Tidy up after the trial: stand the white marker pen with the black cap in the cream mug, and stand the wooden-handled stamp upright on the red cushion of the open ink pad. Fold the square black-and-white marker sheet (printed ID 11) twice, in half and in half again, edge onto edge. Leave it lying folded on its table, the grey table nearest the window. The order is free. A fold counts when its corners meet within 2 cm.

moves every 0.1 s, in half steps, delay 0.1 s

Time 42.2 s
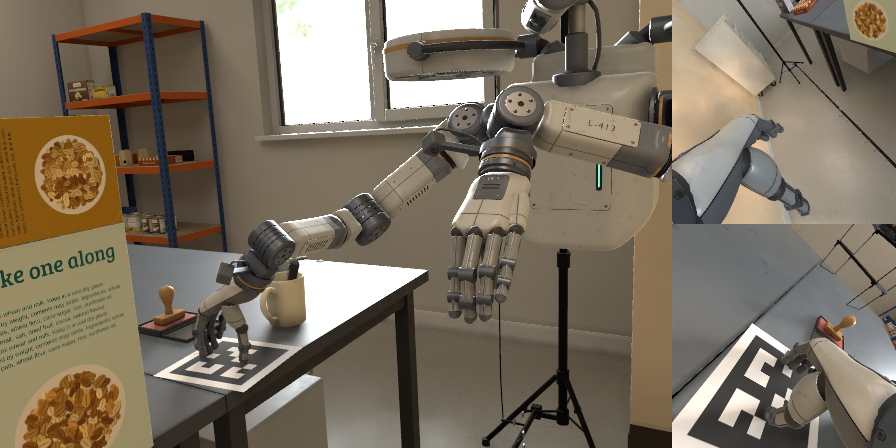C509 R444588488499600498411499546066t514507624i521588625m504589625r488588621l472590609e508541533 L535544415501600501553499585096t515512623i521394624m504394625r487393622l472396602e614513425

R532512474500512496500t502498500
R532512474499512498500
R534512475
R537512476m500498501
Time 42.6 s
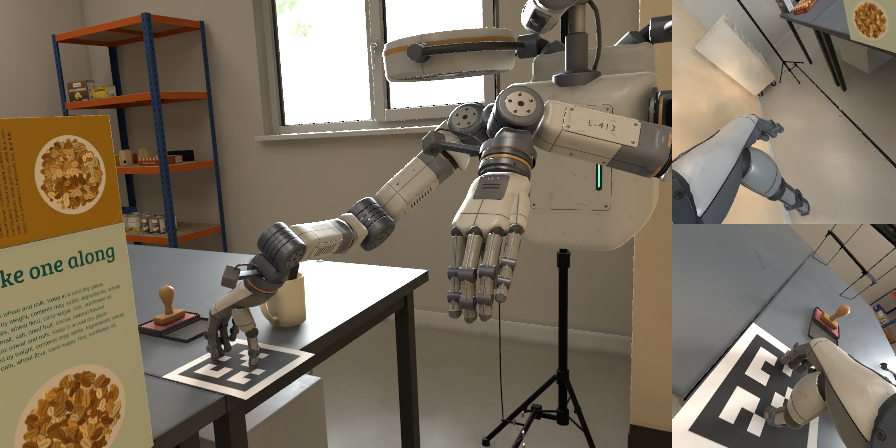C509 R450588483498600499415499553067t516507624i521588625m504590625r488588621l472590609e510543528 L535544415501600501553499585096t515512623i521394624m504394625r487393622l472396602e614513425

R540512477
R542512476t500498500m500497500
R540512477t499499500
R534512480m500496500
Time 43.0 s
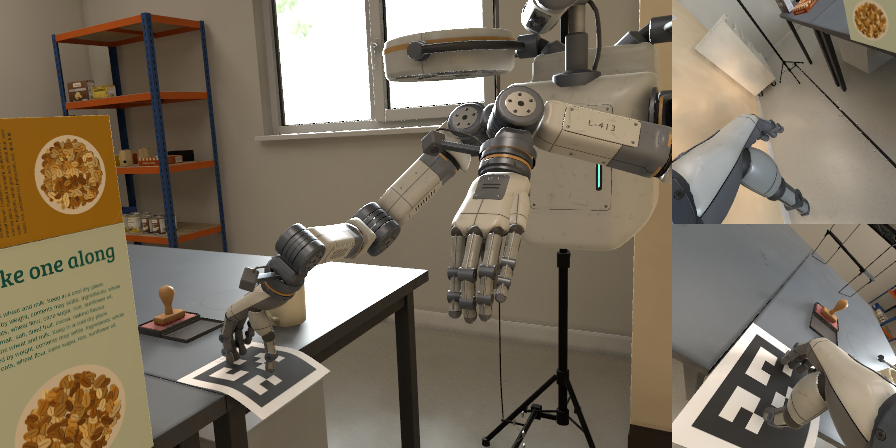C509 R458588478498600499415499553068t516505624i521588625m504589625r488588621l472590609e512545526 L535544414501600501553499585096t515512623i521394624m504394625r487393622l472396602e614513425

R524510485
hold
Rm500497501
hold
